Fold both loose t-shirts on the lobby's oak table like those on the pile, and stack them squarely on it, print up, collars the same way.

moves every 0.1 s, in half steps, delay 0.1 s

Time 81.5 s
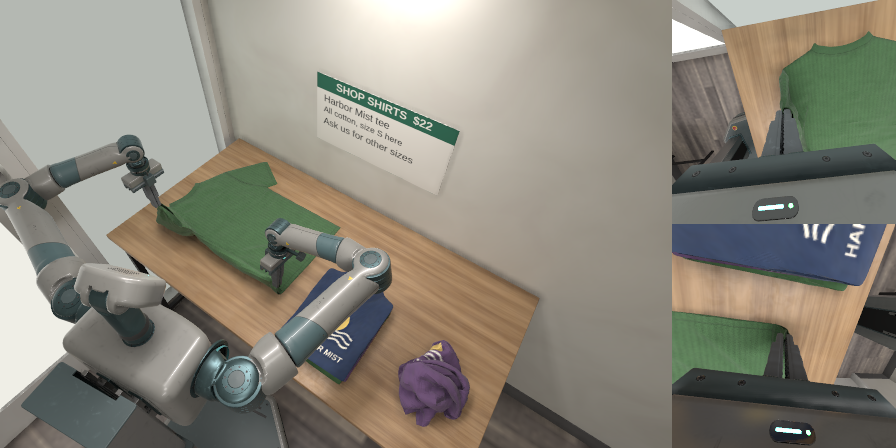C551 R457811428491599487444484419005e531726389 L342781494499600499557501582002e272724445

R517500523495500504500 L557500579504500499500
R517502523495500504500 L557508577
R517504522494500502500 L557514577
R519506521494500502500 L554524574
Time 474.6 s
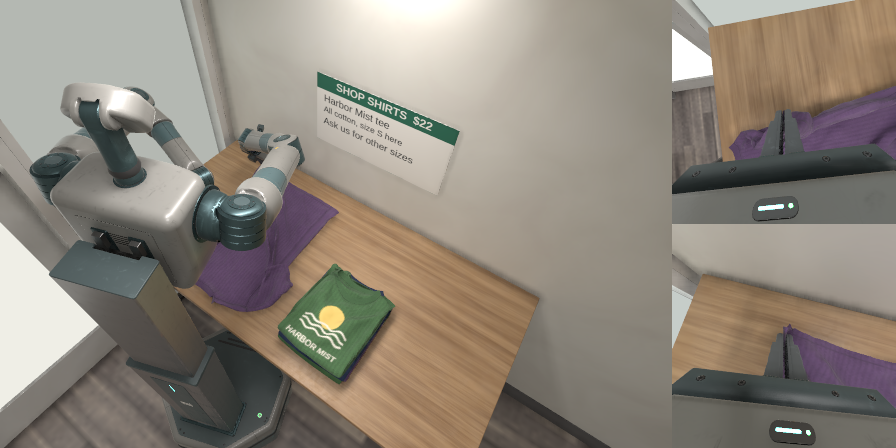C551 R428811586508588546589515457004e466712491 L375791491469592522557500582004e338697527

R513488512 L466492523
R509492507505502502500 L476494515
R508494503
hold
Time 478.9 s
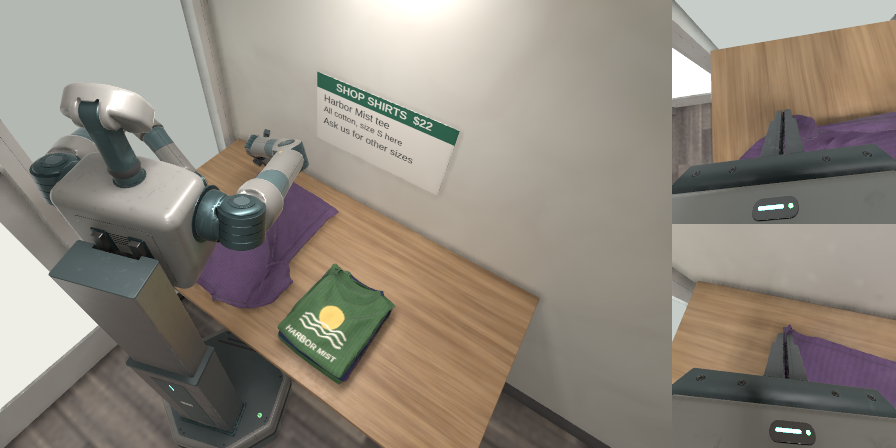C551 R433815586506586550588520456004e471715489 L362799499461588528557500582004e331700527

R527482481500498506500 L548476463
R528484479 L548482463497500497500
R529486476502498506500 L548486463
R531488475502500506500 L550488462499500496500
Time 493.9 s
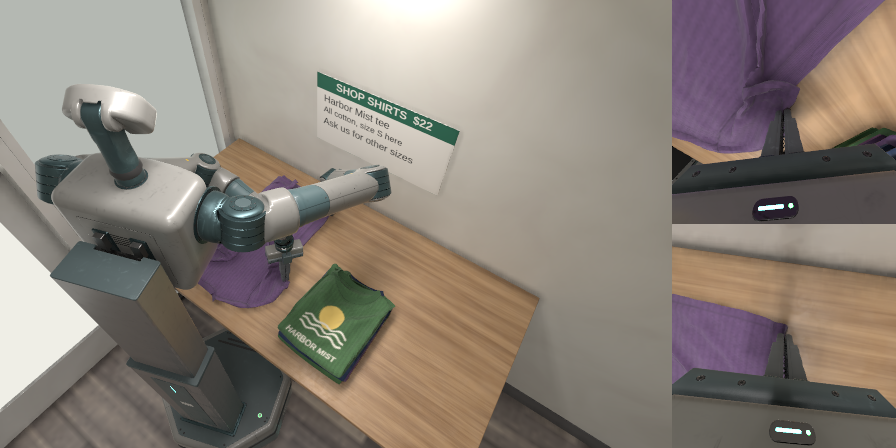C551 R505828527502598522583510445003e532707454 L461828443497599484593509535003e392735492

hold
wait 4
R496498500 L495496498
R496496500499500498500 L492486497501500497500
R494490502499500496500 L490470497
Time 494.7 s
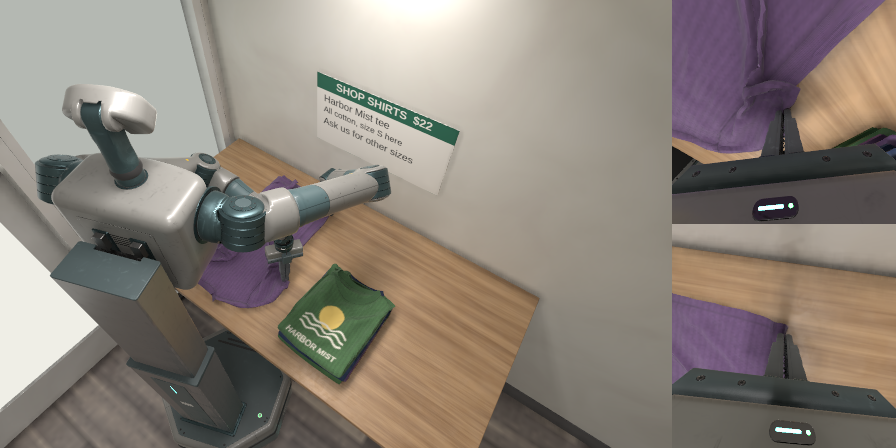C551 R505828527502598522583510444003e532707454 L461828443497599484593509535003e392735492

R493486503498500494500 L490454497500502496500
R491482505498500494500 L490442495500502496500
R493480505497502493500 L488436496502502495500
R493478505497502493500 L487434494502504495500
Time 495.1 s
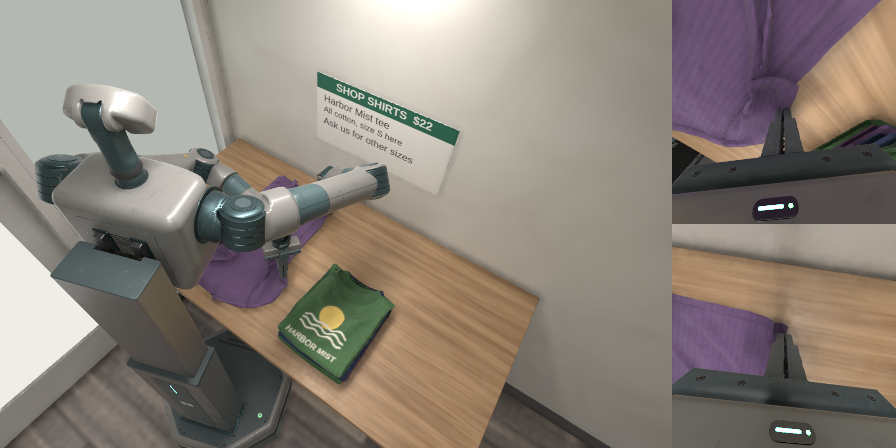C551 R505826528505598521583508444003e531706455 L460822443498599485594507534003e391733495

R491478505497502493500e485486523 L486434497502504495500
R491480505497502493500 L484438497502504495500
R489482506496502491500 L481440501502506495500
R489484506495502491500 L474442504502508495500
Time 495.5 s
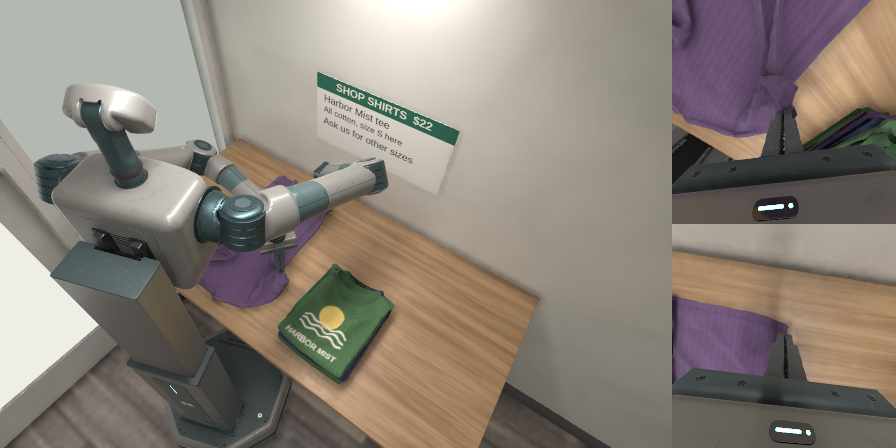C551 R504823529509598519582503443003e530704458 L458811443502599486595503532003e390727500

R488484509495502491500 L469442508502510495500
R490484508494502489500 L464442512504510494500
R486484508494502489500 L460442513504512494500
R486484508494502489500 L457446516505512496500
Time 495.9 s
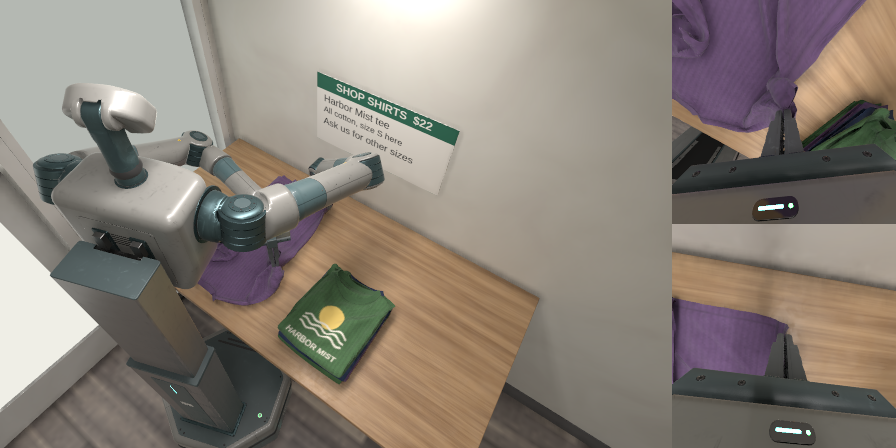C551 R502821530513598516582498442003e527702462 L454803444504599487596500528003e387722505

R486484509496502489500 L453452518505514496500
R485486510496502489500 L452460520505514496500
R486488509496504489495 L451470523504514494500
R483492511493504488500 L446478527502516495500
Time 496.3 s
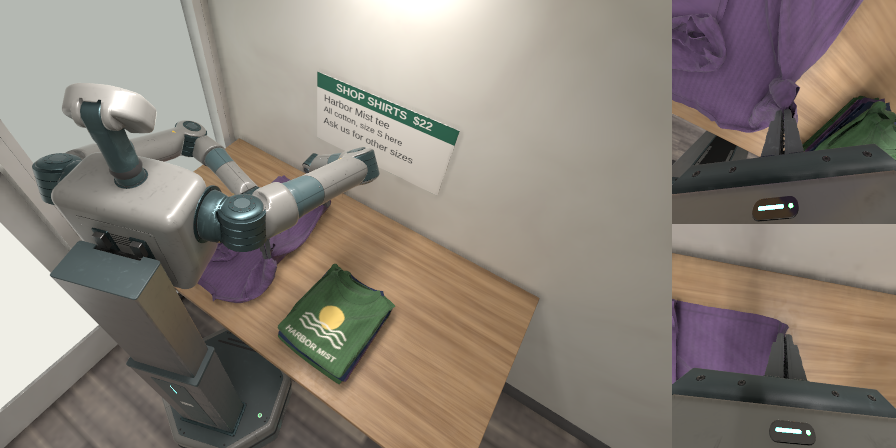C551 R500819532520597513581491442003e523701466 L447794447506599490598496520003e382716510

R482492513493504488500 L439484531502518495500
R478494515492504486500 L433488538504518494500
R476494515494504485500 L430492541503520492500
R477494513495502487500 L437494537502516495500
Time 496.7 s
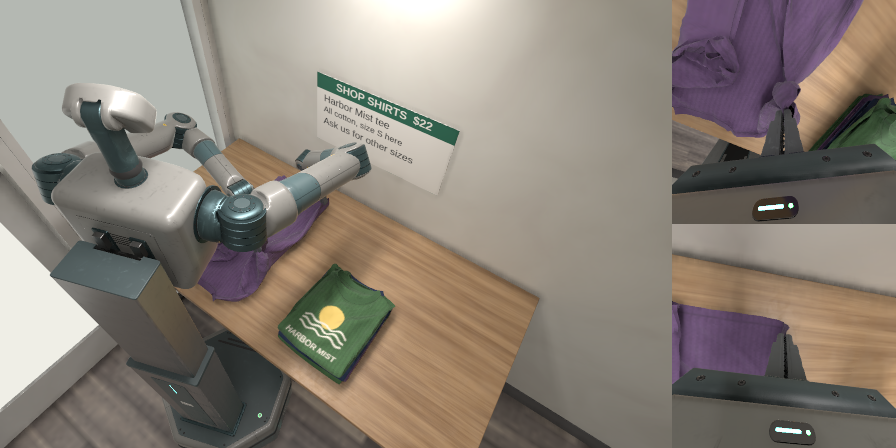C551 R498818535527596509578483440002e517701471 L437792453509599491599492511003e373713516

R482494509496502491500 L449496528500514496500
R489496504 L468496516
R494496500
hold
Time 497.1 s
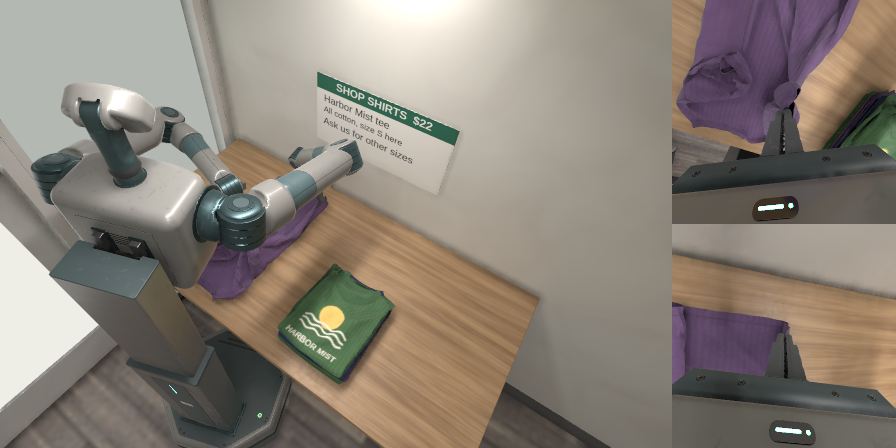C551 R495818536532595507577478440002e512702475 L430791457511599491599489503003e363710520

hold
hold
hold
hold
hold
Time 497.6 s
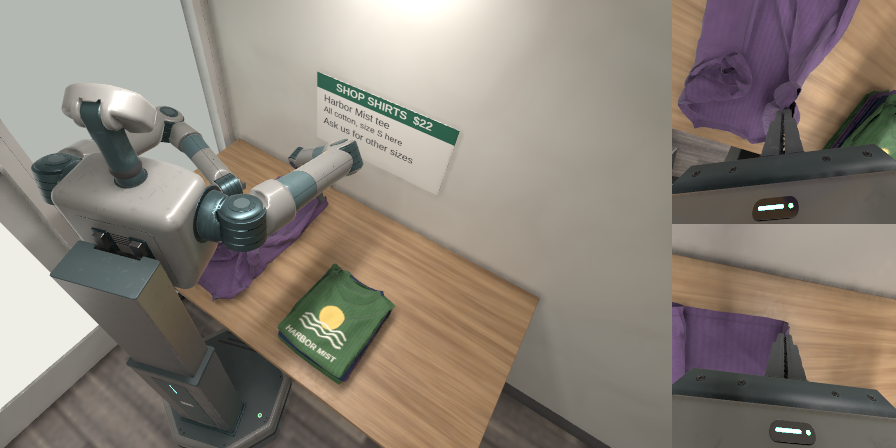C551 R495818536532595507577478440002e511702476 L430792457511599491599490503003e362710520

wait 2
R496498500499500498500 L492500501502502499500
R494500502499500496500 L483504506502504499500
R491500505497502493500 L470508511501506497500
R488500509496502491500 L457514516501510497500
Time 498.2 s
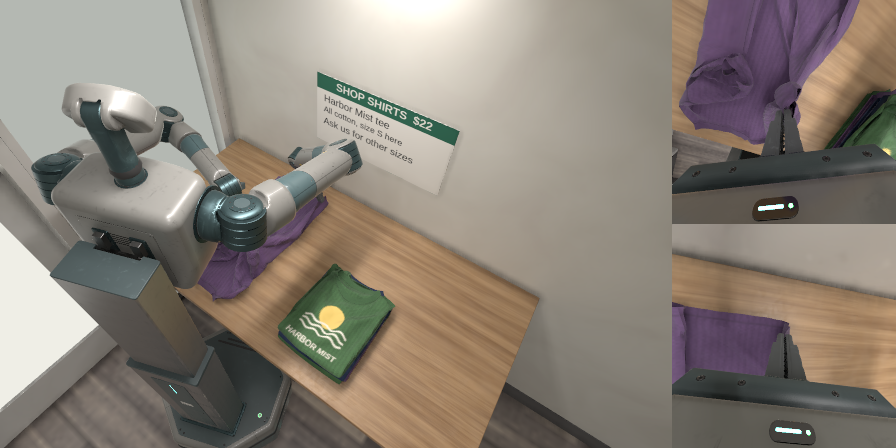C551 R495818537533594506577478440002e511702476 L429792458511599492599489502003e362710521

R483502513496502489500 L446518520501512497500
R483502513495504487500 L439522525502514495500
R483504513493504488500 L439522525502516495500
R485504512493504488500 L442524522502516495500
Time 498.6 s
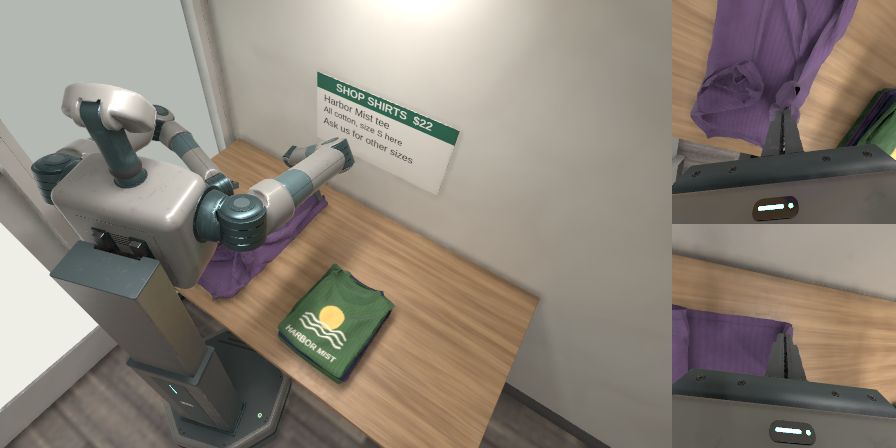C551 R493819539537593504575473439002e505704479 L422795461512599492599488496003e353710522

R486504509494502489500 L446528520501516497500
R486506509494502489500 L449532519501514497500
R488506509494502489500 L451536518501514497500
R488508507494504489500 L451540518501514497500
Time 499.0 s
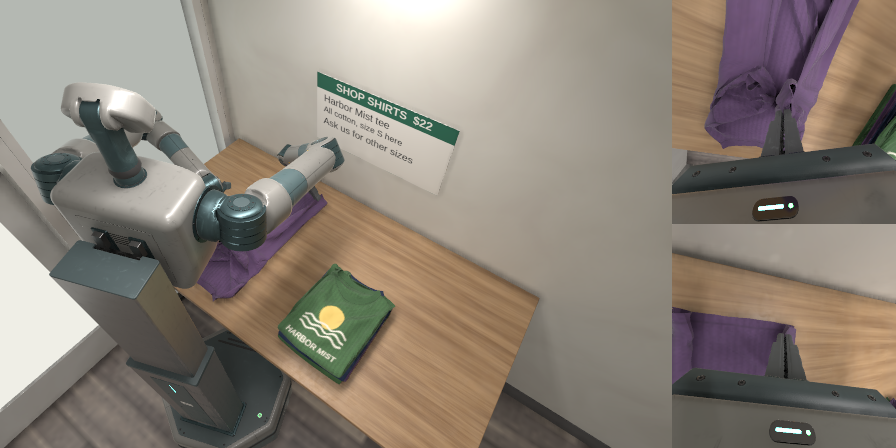C551 R491820541543590499571465439002e497707483 L412800465514599491598485487003e342711524

R488508507495504491500 L455542517500516496500
R491508504495504491500 L460540517502514495500
R493506503 L466532513503512497500
R494502502498500494500 L475524507501508497500
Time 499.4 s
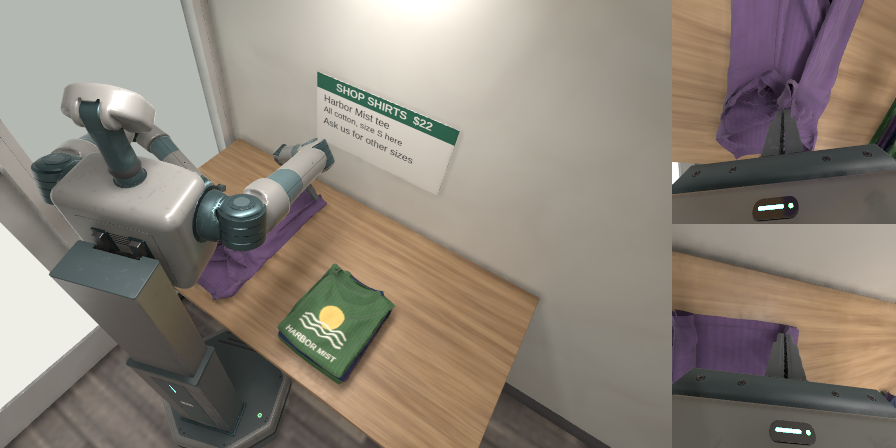C551 R489821542547588495568460439002e490710485 L406806468515598491596483479003e333713523

L486514503
R499500498499500498500 L494506500500502500500
hold
hold
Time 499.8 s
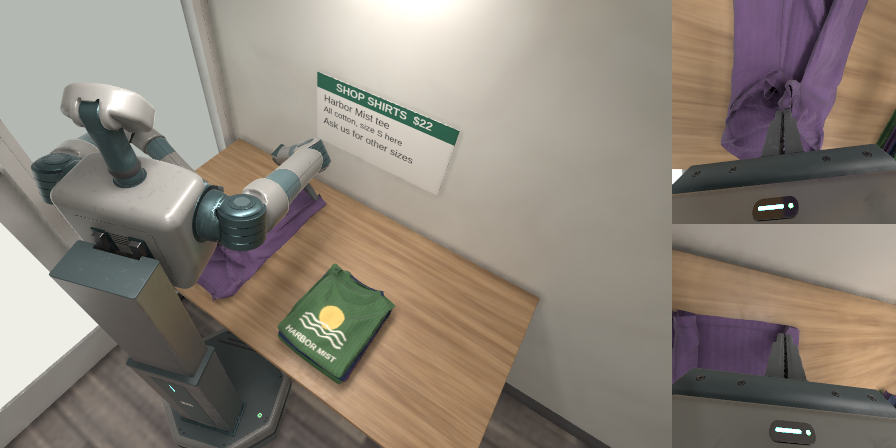C551 R488822543549587494567458439002e487711486 L403809469516598490595482476003e329714523

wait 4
R501496497
hold
hold
R501500497 L503504497
R499502498499500498500 L506510493499502498500
R499504496 L510522492
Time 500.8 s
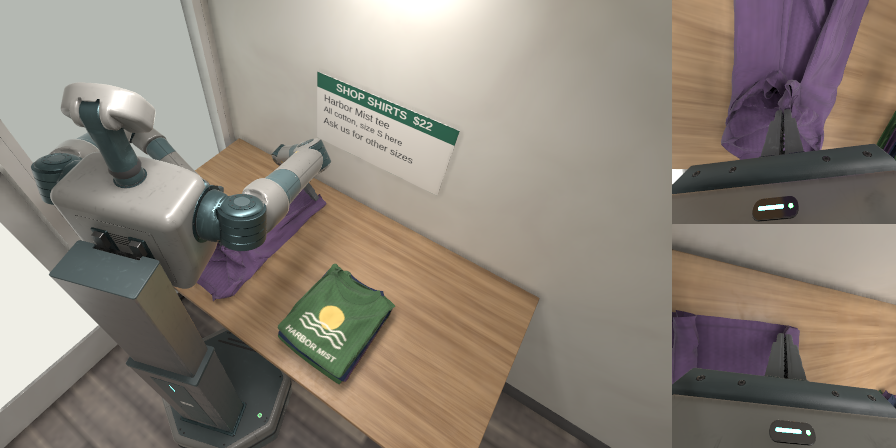C551 R489822543549587494567458439002e487712486 L403809469515598491596483476003e329714523

R499504496499502496500 L514530491499504496500
R498506494 L517536489500504496500
R499506496497502497500 L518536487500504496500
R499506496 L515530488500504496500
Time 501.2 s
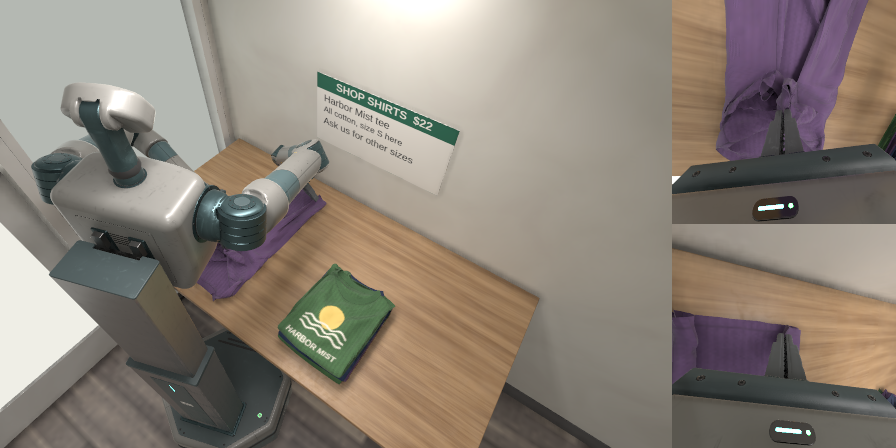C551 R488823543550586493566456439002e485713486 L405813468517598490595481474003e330717522

R499504496 L512522491e509512496
R499502496499500498500 L506514493
hold
hold
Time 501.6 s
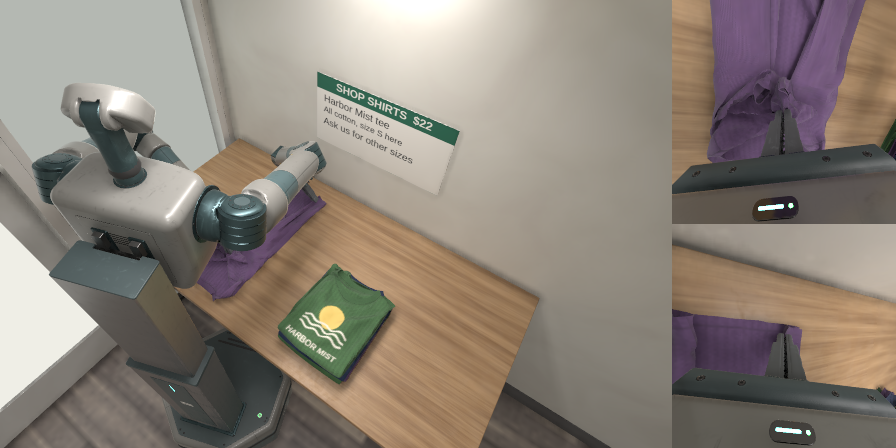C551 R488824542551586492566455439002e483714486 L407818467518598490594480473003e332720521

hold
hold
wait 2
R499496498500500500511 L499498498500500500511
R497494499500500500524 L499498498500500500525
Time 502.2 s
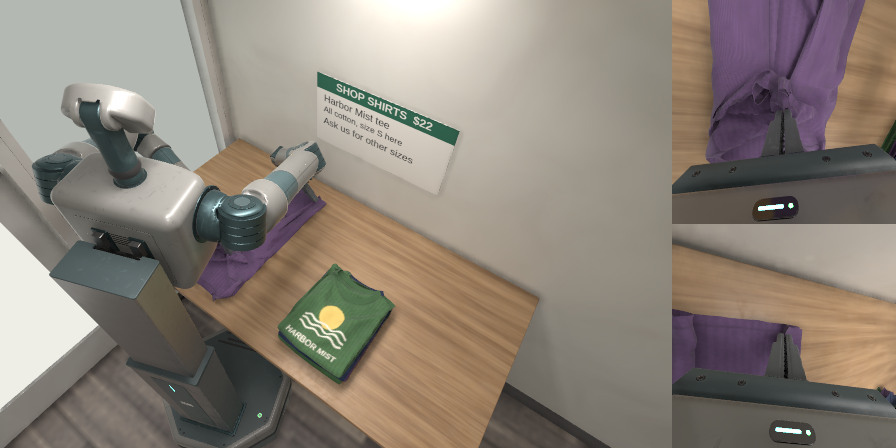C551 R488824542552585492565455439002e483715486 L407818467518598489594479473003e332721521

R496492501 L499496498
R494490502 L499494498
R492484501 L500488500
R488478502 L498480501500500500504
